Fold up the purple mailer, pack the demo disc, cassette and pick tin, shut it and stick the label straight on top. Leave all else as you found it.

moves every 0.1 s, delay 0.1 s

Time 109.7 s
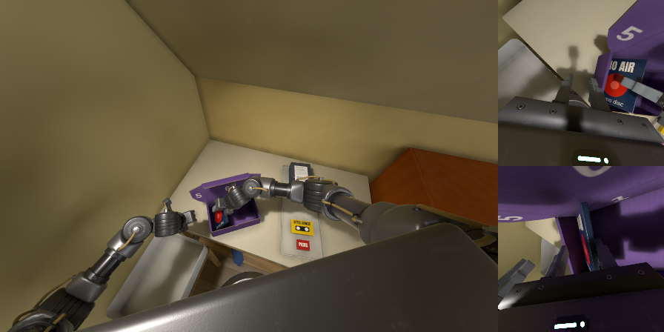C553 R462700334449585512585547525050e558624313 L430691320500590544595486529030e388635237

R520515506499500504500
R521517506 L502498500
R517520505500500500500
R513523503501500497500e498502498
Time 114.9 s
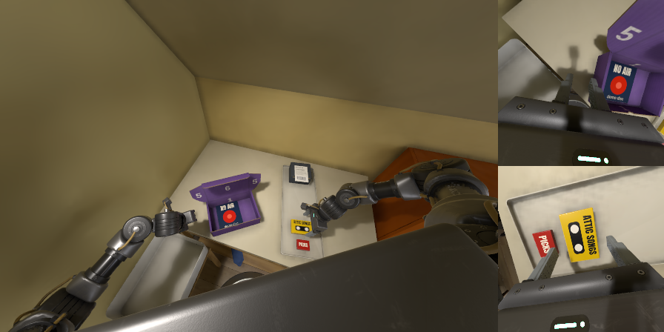C553 R569709319478597503510500599092e625594308 L431691320500590544595486529030e388635237

R499501501 L499501500
hold
R499500500e497498504
Re498498503
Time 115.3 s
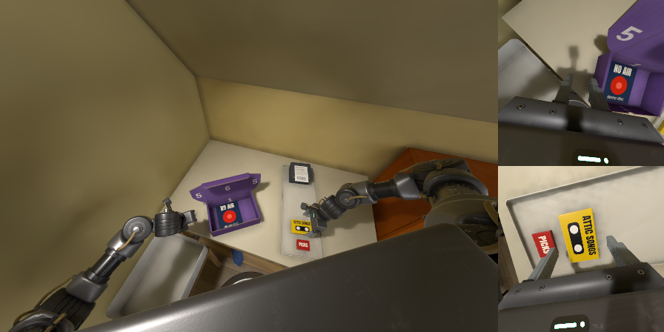C553 R569709319478597503510500599092e624594308 L431691320500590544595486529030e388635237

hold
hold
R500500500
R501498499500501500500 L500499500
R501498497500503500500
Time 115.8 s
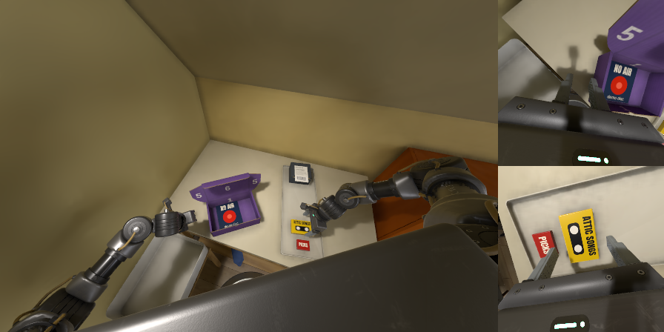C553 R569709319478597503511500599092e624593308 L430691320500590544595486529030e388635237

R500506497500503500500
R496520498
R494528500
R494528501
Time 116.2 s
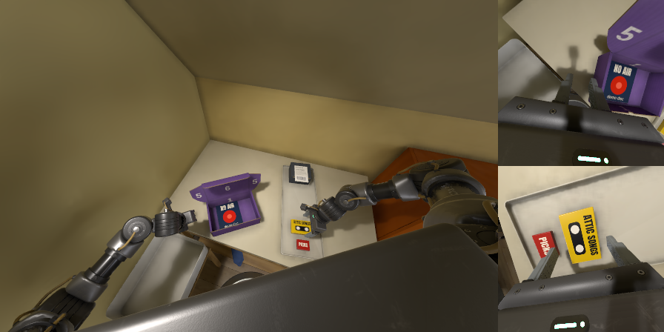C553 R568714319478597503513500599092e621598308 L430691320500590544595486529030e388635237

R495519501
hold
hold
hold
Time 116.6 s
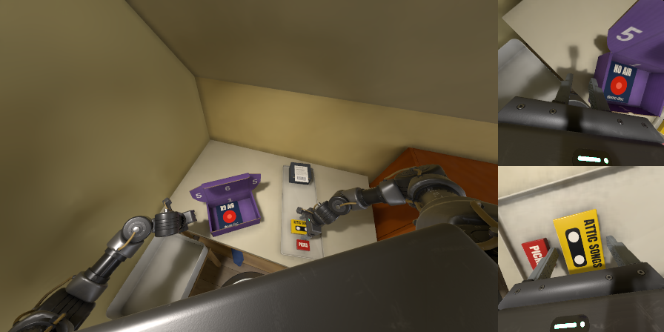C553 R567720319478597503513500599092e619601308 L431691320500590544595486529030e388635237

R500500500500500500474
hold
hold
hold
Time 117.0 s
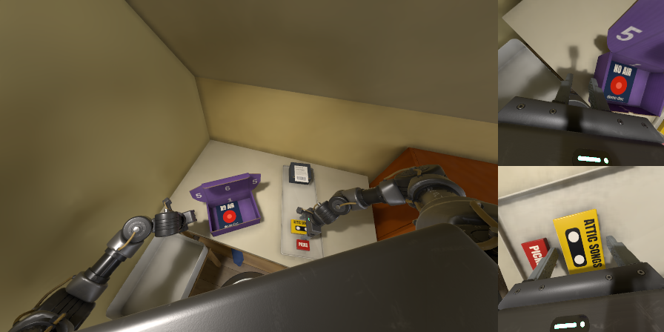C553 R567720319478597503513500599078e619601308 L430691320500590544595486529030e388635237

R500501500 L500501500
hold
hold
hold
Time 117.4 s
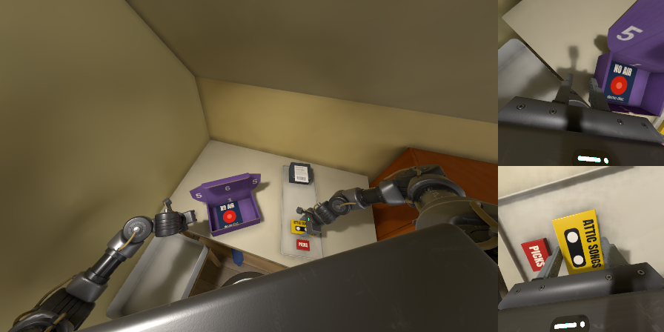C553 R567720319478597503513500599070e619601308 L431691320500590544595486529030e388635237

R502488500
R505473499
R505458500e520471500 L500499499
R502450499500501500500e521466500 L500498499
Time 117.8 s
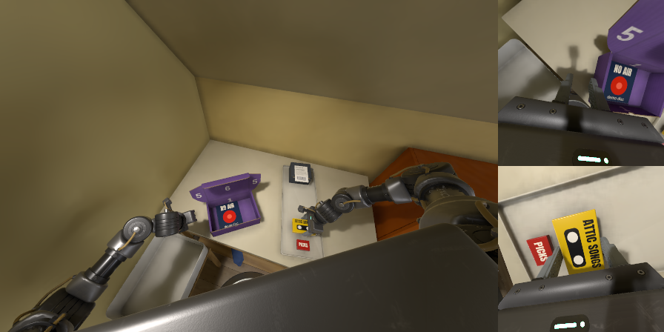C553 R568709319478597504514499599070e623595308 L430691320500590544595486529030e388635237

R494447501500503500500e517468501
R483451502500506501500e510476503
R465469505501511502500e493495511
R448486508502517503500e476512519
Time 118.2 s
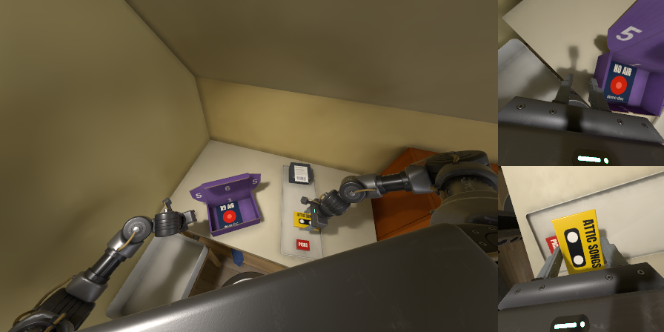C553 R559693320477597507524499597070e627586309 L430691320500590544595486529030e388635237

R438498510502520503500
R436500510502521503500
R437501509503521503500
R438500509503521503500
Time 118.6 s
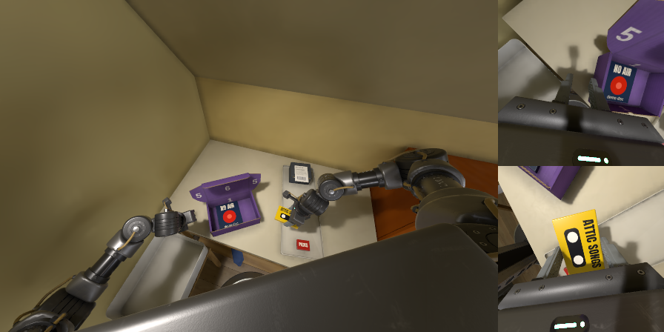C553 R538693323476596515547497588070e612596318 L431691320500590544595486529030e388635237

R438500509503521503500e444523520
R439500509503521503500e441521517
R439500509503521503500e438521513
R438500509503522503500e435523508
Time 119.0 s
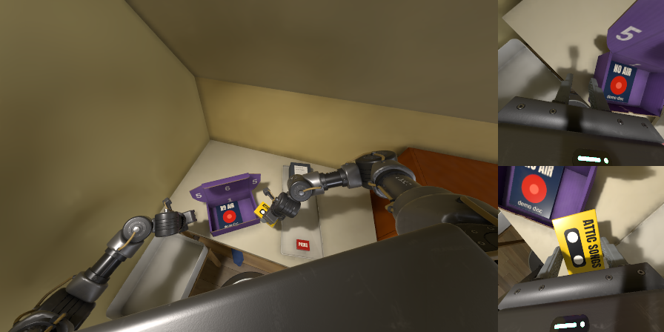C553 R514694327478594526570497571070e589605324 L430691320500590544595486529030e388635237

R438500509503521503500e433522503 L500501500
R438500509503521503500e432521497
R439500509503521503500e433518492
R441499508503521504500e434515488
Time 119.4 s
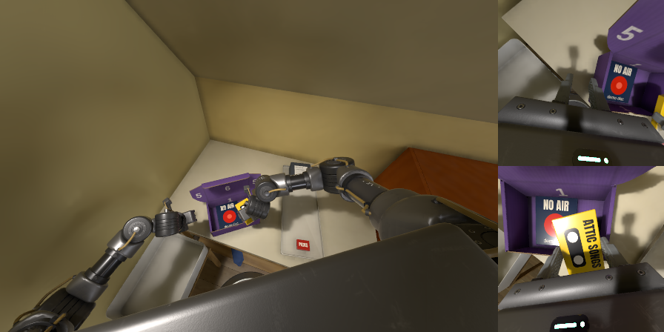C553 R490694330483592535587498549070e563613324 L431691320500590544595486529030e388635237

R447498508503519503500e441511487 L500499500
R456498506502516503500e450507487
R473499503501510502500
hold
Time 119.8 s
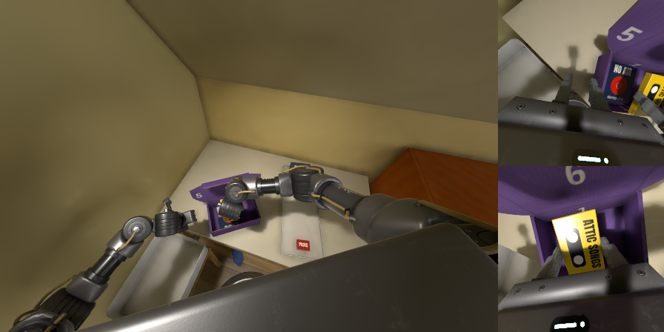C553 R473693333488591540596500529070e544616319 L431691320500590544595486529030e389635237

hold
hold
hold
hold
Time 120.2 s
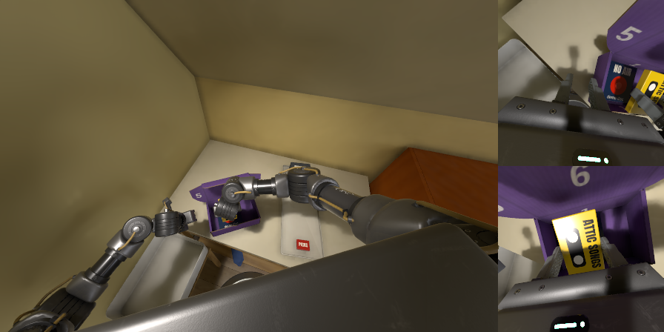C553 R473693333488591540596500528070e543616319 L430691320500590544595486529030e388635237

R499500500 L499501499
hold
hold
hold
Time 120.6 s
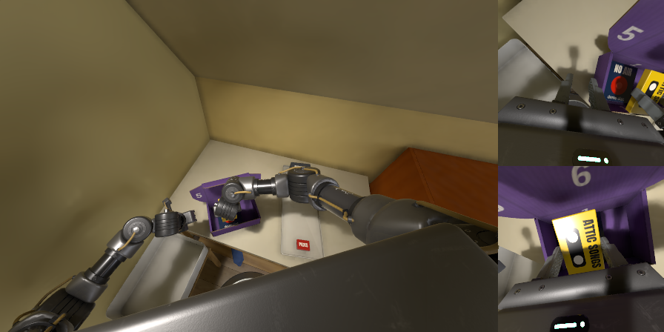C553 R473693333488591540596500528070e543616319 L430691320500590544595486529030e388635237

R500512502496500498500 L501498500
R499527505492500497500
R498539506489500497500
R498542506488500497500
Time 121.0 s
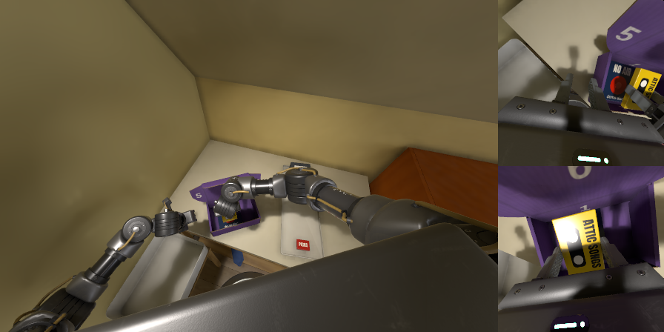C553 R472702334491594532596500528070e540617318 L431691320500590544595486529030e388635237

R499538505490500497500
R499530503493500498500 L500500500
R500523501496500499500
R500518501e489501493
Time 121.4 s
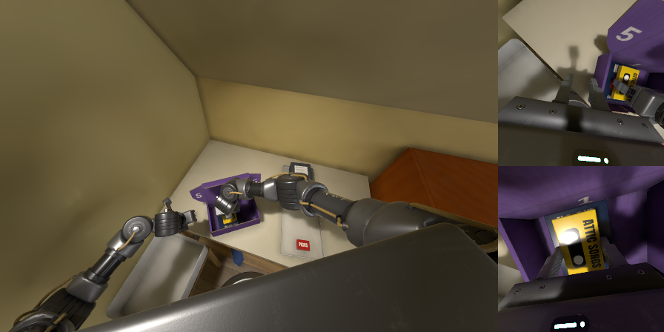C553 R472715336494597522596499528070e533618313 L431691320500590544595486529030e388635237

R500511500e494500496
R500504500501500500512
hold
R500500500500500500500
